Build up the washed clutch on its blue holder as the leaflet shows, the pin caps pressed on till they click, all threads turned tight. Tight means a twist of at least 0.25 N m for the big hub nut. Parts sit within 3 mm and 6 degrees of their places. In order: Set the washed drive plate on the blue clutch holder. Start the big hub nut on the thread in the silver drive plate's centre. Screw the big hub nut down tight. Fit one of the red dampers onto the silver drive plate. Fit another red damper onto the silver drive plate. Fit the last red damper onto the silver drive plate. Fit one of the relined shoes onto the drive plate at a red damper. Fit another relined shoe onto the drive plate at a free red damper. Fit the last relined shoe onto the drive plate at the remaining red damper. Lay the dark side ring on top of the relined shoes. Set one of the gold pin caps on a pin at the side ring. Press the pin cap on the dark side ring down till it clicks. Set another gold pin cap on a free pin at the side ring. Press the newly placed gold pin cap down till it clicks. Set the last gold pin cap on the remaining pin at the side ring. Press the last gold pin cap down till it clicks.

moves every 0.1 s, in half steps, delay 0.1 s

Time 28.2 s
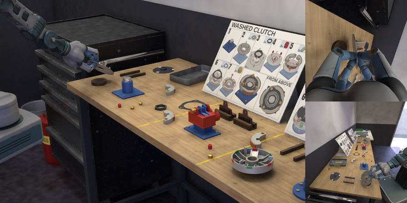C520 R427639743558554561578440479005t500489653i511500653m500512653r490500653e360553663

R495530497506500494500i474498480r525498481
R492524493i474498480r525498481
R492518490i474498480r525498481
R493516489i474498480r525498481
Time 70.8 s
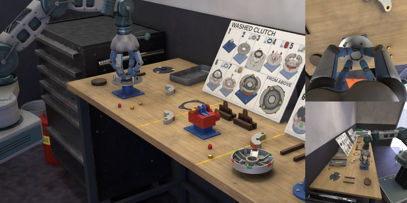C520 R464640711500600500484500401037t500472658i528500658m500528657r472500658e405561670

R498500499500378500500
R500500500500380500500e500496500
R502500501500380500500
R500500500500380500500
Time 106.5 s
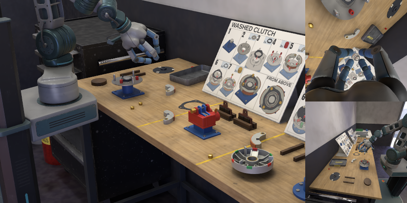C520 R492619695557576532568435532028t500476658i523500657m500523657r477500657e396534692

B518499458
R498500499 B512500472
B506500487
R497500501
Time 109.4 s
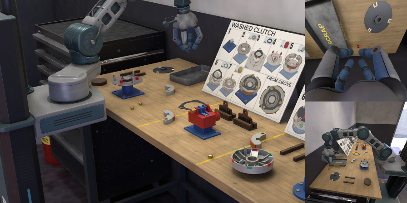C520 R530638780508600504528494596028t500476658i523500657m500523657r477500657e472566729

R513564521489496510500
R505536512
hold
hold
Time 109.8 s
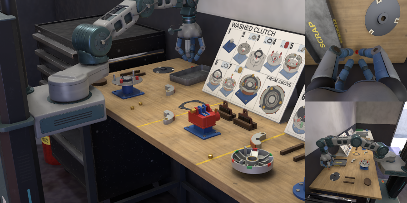C520 R532647783503600499527500596028t500476658i523500657m500523657r477500657e478577733

R502498501
hold
hold
hold
R502516504
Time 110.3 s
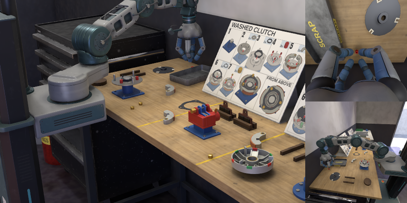C520 R532647783503600500527499596028t500476658i523500657m500523657r477500657e478577733

R506532506
R506540506
R505536503
R503530502
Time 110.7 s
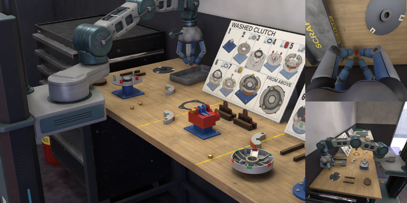C520 R533652784503600500527499596028t500476658i523500657m500523657r477500657e480581734

R502526501
R500514500
hold
hold
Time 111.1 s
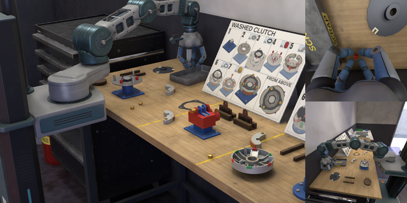C520 R533658784503600500527499596028t500476658i523500657m500523657r477500657e480583734

Rt500506500i494500500m500494500r506500500
Rt500504499i497500499m500497499r503500499
Rt500505498i493500497m500493497r507500497
Rt500505500i495500500m500495500r505500500
Rt500503501i497500501m500497501r503500501
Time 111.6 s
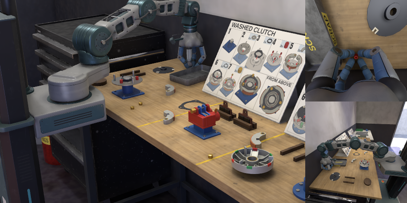C520 R533657784503600500527499596017t500482656i518500656m500518656r482500656e480583734

Rt500503501m500498502
Rt500505501i496500501m500496501r504500501
Rt500504500m500496500
Rt500503498i495500498m500495497r505500498
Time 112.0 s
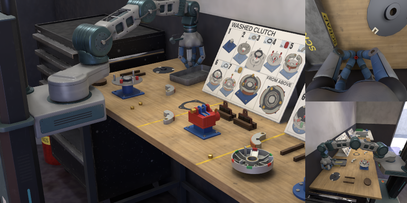C520 R533657784503600500527499596009t500486658i515500658m500515658r485500658e480583734

Rt500505496i492500495m500491494r508500495
Rt500506496i491500494m500489494r509500494
R500486500t500507496i490500494m500489494r510500494
R500470500
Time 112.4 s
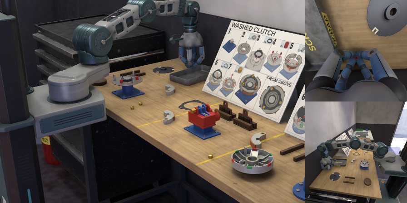C520 R533657784503600500527499596007t500487657i513500657m500513657r487500657e480583734

R500462500
R499466497t500506497
R499480497m500489494
R498494499
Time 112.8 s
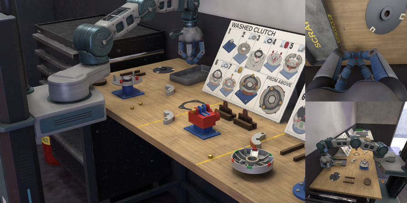C520 R533651784503600500527499596006t500488656i513500656m500513657r487500656e480580733

hold
hold
hold
R494470494
R488438486
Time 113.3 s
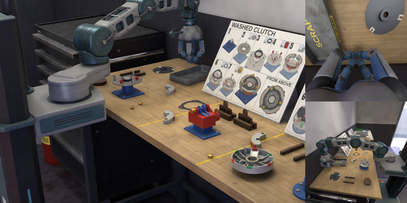C520 R533650784503600500527499596006t500488656i513500656m500513657r487500656e480580733

R477408475
R471394467
R461390461499498502500e453424470
R449394452e443424467
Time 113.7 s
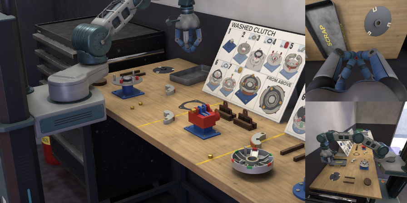C520 R528630779503600501526499596006t500488656i513500656m500513657r487500656e472563728

R435412441499498502500
R425434430499496502500
R415458420
R411474415498498503500
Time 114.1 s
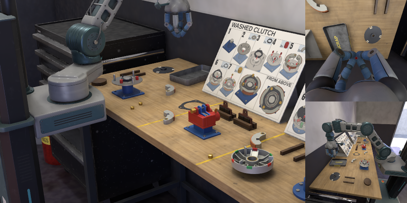C520 R516614768503600501525498597006t500488656i513500656m500513657r487500656e460550720

R407486413498498503500
R408494411498496503500
R408500411
R408504411498498503500e400478446
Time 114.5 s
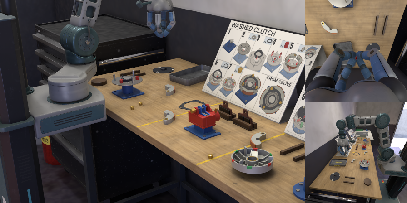C520 R495611747502600501522498597006t500488656i513500656m500513657r487500656e434536702

R410514412498496503500
R413524419
R438538440
R464544463
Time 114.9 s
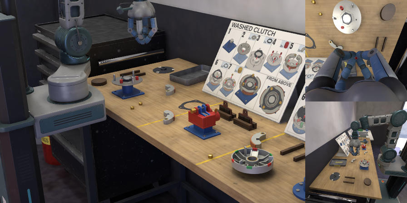C520 R479613732501600501520498598006t500488656i513500656m500513657r487500656e418534694

R484530484
R496510495
hold
hold
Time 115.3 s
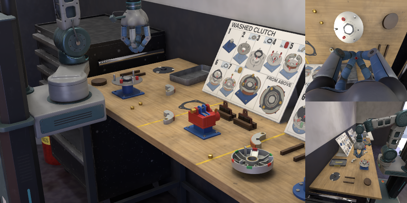C520 R474619727501600501520499598006t500488656i513500656m500513657r487500656e414534692

B496500499
B483500496
B468500493
R493498496500498500500 B458500491
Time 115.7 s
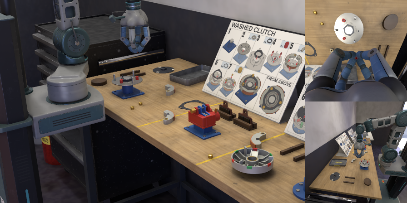C520 R473620725500600500521500598006t500488656i513500656m500513657r487500656e412534690

R497498498 B458500491
R502500501500500500500 B467500492
B483500495
B496500492
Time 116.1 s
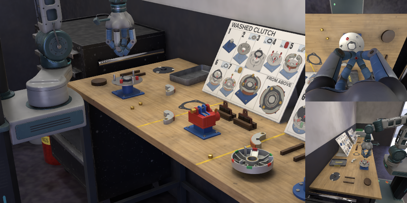C520 R459619714500600500523500597006t500488656i513500656m500513657r487500656e398534681

B503500479
B505500460
R502500497 B505500446
B506500439
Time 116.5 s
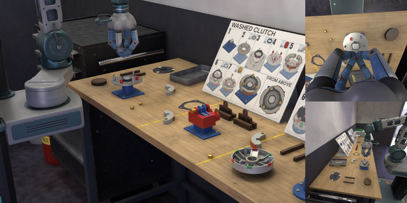C520 R464619709500600500529500596006t500488656i513500656m500513657r487500656e401534680

B506500441
B505500450
B503500464
B502500482
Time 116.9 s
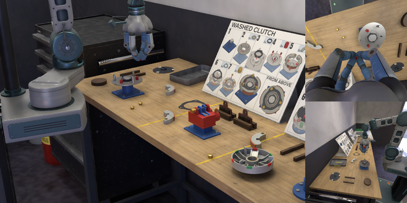C520 R479619695500600500545500589006t500488656i513500656m500513657r487500656e412534677

hold
R498500503
hold
R500500500
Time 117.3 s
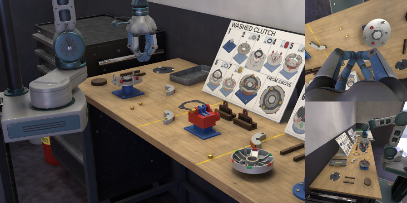C520 R481619693500600500548500588006t500488656i513500656m500513657r487500656e413534677

hold
hold
R492504509500480500500
R484510519500458500500
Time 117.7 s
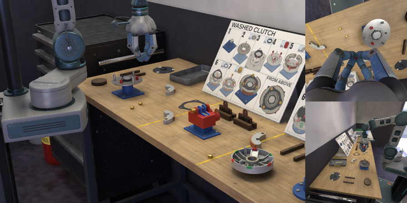C520 R481619693500600500548500588006t500488656i513500656m500513657r487500656e413534677

R475514531500436500500
R467516541500422500500
R461516547500414500500
R460516548500412500500
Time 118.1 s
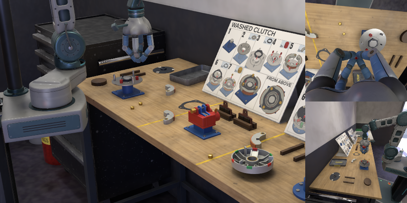C520 R475623700500600500500500600006t500488656i513500656m500513657r487500656e411534676

R460516548500412500500
R460516548500414500500
R460518548500414500500e492500505
R460522548502414501500
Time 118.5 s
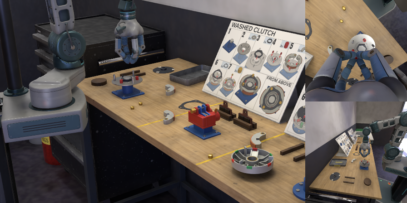C520 R468626709500600500446501584006t500488656i513500656m500513657r487500656e409534675

R464532546502414501500
R470542538500420500500
R480552523500448500500
R489550510502478501500
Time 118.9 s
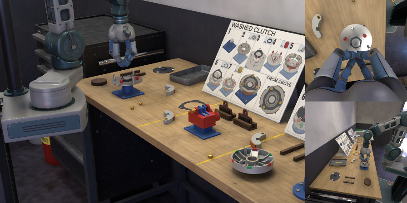C520 R459634719500600499406500533006t500488656i513500656m500513657r487500656e412534678

R497532501502494501500
Rt500505498i490500495r510500495
R500500500
hold
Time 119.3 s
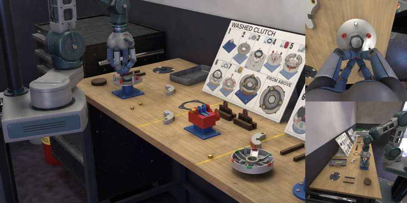C520 R458639720500600500404500527006t500487657i513500656m500513657r487500656e414534680

hold
hold
R501502498
hold
R501506498
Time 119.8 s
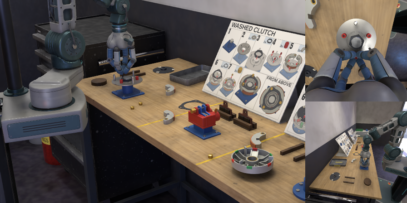C520 R459640720500600500404500528006t500487657i513500656m500513656r487500656e414534680

R500508500
R500508500
R500508500
R500506500501500498500
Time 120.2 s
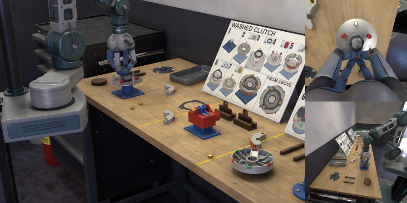C520 R459641720500600500404500528006t500487657i513500656m500513656r487500656e415534681

hold
hold
R502504501
R502508501t500504498i492499496m500492496r508499496
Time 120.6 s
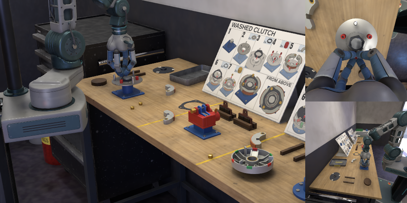C520 R459642720500600500404500528006t500487657i513500656m500513656r487500656e415534680

Rt500501500i497500499m500497499r503500499
Rt500499500i501500500m500501500r499500500
Rt500497500i503500500m500503500r497500500
Rt500496500i504500500m500504500r496500500
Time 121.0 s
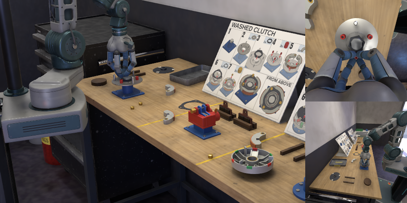C520 R459643720500600500404500528009t500486657i514500657m500514657r486500657e415534681

R500502500
Rt500497500r498500500
Rt500498500r498500500
R501498498i501500500m500501500
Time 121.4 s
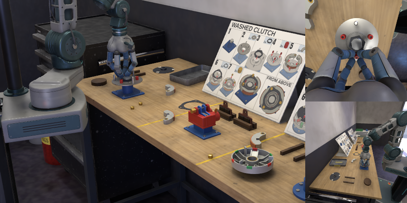C520 R459643720500600500404500528017t500482657i517500657m500518657r483500657e416534681

R501496498
R500488500t500494500i507500500m500506500r494500500
R500466500t500482500i520500500m500518500r482500500
R504446498504504498500t500477500i524500500m500523500r477500500
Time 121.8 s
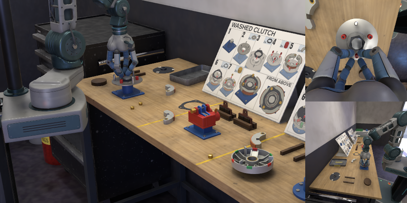C520 R459640720500600500404500528030t500475657i524500657m500524657r476500657e414534679

R519442491523522485500t500483500e436502455
R540448484542542476500i510500500r490500500e409510453
R558462481550556474500e414512484
R575478479547566479500e448506521
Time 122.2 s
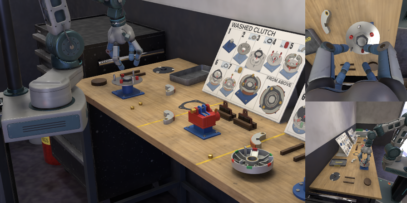C520 R467629718518596523415503552065t500458657i542500657m500542657r459500657e398536672

R591490479537574492500e504492537
R601496474528578503500e551488535
R609504473522580513500e579492523
R607512475518580520500
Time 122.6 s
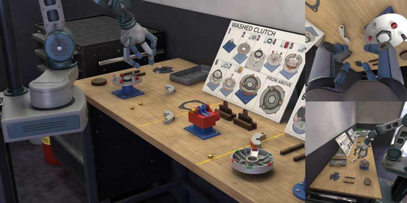C520 R485627714532590530449490586065t500458657i542500657m500542657r458500657e401534678

R601522478504576533500
R590532481491568543500
R574552488478558550500
R556568491473548549500
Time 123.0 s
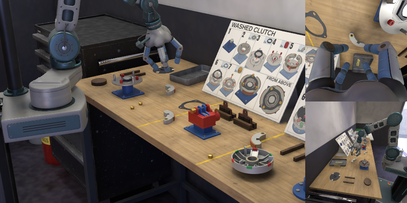C520 R505633709520597514503485599065t500458657i543500657m500542657r458500657e426536682

R533570496480530534500
R514558499491514516500
R503532499498504503500
hold
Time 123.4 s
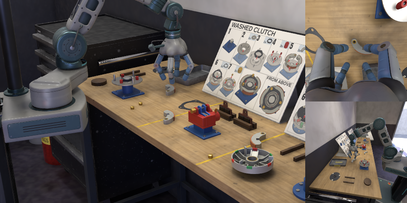C520 R510647708500600500524500597065t500458657i543500657m500542657r458500657e451545688

R500502500
hold
hold
R500516500
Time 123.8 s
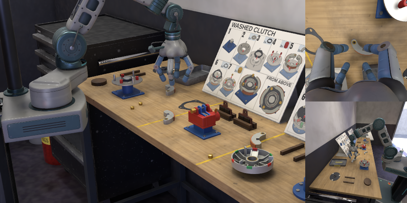C520 R510647708500600500524500597065t500458657i543500657m500542657r458500657e451545688

R500532500500498500500
R500536500
R500532500
R498528499
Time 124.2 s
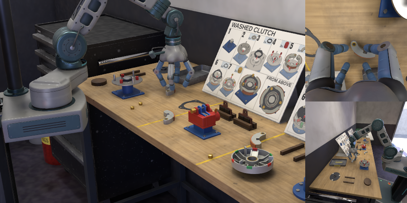C520 R510653708500600500523500597065t500458657i543500657m500542657r458500657e453547689

R498524499
R501514498
hold
R500500500
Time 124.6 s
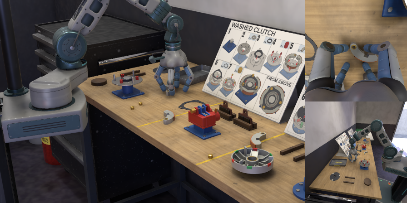C520 R510657708500600500523500597065t500458657i543500657m500542657r458500657e455548690

R500500500t500506500i495500500m500495500r505500500
Rt500512500i489500500m500489500r511500500
Rt500512500i489500500m500489500r511500500
Rt500512500i489500500m500489500r511500500
Rt500505500m500494500r506500500
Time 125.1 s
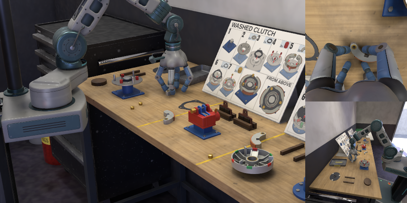C520 R510657708500600500523500597047t500468657i534500657m500534657r467500657e455548690

Rt500505500i501500500m500502500
Rt500502499i498500499m500498499
Rt500506498i490500497m500491497r506500498
Rt500510496i482500494m500483494r512500495
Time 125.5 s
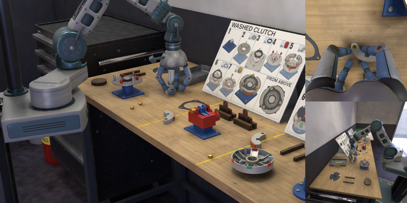C520 R510657708500600500523500597042t500472658i535500658m500533658r472500657e455548690

Rt500513494i478500491m500479491r517500492
Rm500480492r512500494
R500496500
R500490500t500509496r501500500
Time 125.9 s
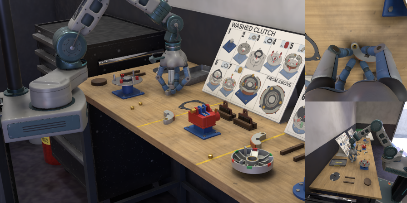C520 R510657708500600500523500597034t500476656i533500658m500529657r487500651e455548690

R500480500
R500472500
R500468500
R500470500
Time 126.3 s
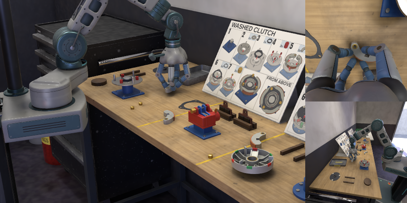C520 R510653708500600500523500597033t500476656i533500658m500528657r488500651e454547689

R500482500
hold
hold
hold
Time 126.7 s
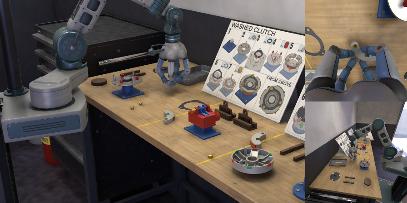C520 R510650708500600500523500597027t500481654i534500658m500527656r488500651e452546689

hold
R498474499
R497444498
R490416497500502500500
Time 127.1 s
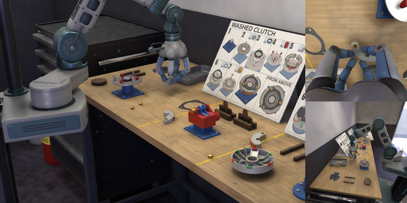C520 R510644708500600500523500597027t500481654i534500658m500527656r488500651e450544688

R480404498501504503500
R456408495502508504500e436476486
R431424492504512505500
R405452488506516506500
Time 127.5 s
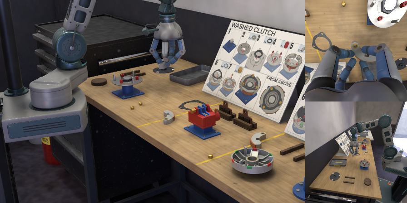C520 R501626707499600502529498596027t500481654i534500658m500527656r488500651e437538684

R397482486507518509500
R403518487505518508500
R418544489505516508500
R450554494
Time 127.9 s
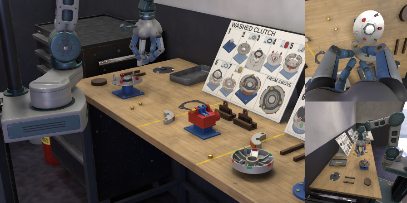C520 R481628704495600507541496591027t500481654i534500658m500527656r488500651e421535681

R481550496
R497532498
hold
hold
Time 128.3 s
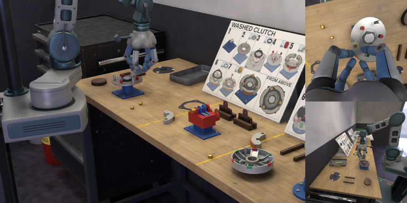C520 R479635704494600507542496591027t500481654i534500658m500527656r488500651e422535681

hold
hold
R499502502
R499506502
R500510500
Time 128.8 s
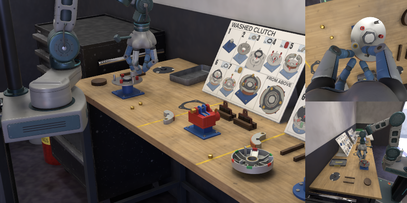C520 R479635704494600507542496591027t500481654i534500658m500527656r488500651e422535681

R500514500
R500520500
R500524500
R500528500m500485493
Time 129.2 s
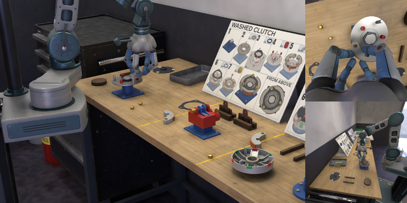C520 R479639704494600507542496591026t500481654i534500658m500527656r488500651e424536682

R500526500
R501516498
hold
hold
